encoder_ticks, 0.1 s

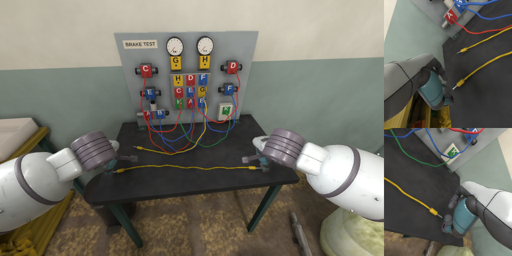R joints 72 60 -49 128 24 -92 54, 661 -313 50, 3 -28 -96, 99 -10 6, 10, tips 24 37 133, 26 80 135, 8 54 93. L joints 73 56 -49 127 22 -99 58, 664 307 48, -1 29 -96, -97 -22 -6, 10, tips 24 -37 133, 26 -80 135, 8 -55 92. Torso joints 314. Base. Head -3 38. Camera 255 -4 556, 79 -3 -62, -4 -100 0
2868,2726,1495,3507,2326,1007,2665,10,24,37,133,26,80,135,8,54,93,2876,2682,1494,3492,2299,924,2707,10,24,-37,133,26,-80,135,8,-55,92,314,0,0,2048,2020,2481

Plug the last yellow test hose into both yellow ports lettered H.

2854,2714,1489,3497,2299,984,2699,10,24,37,133,26,80,135,8,55,92,2861,2683,1494,3479,2282,913,2740,10,24,-36,133,26,-80,135,8,-55,93,315,0,0,2048,2020,2481
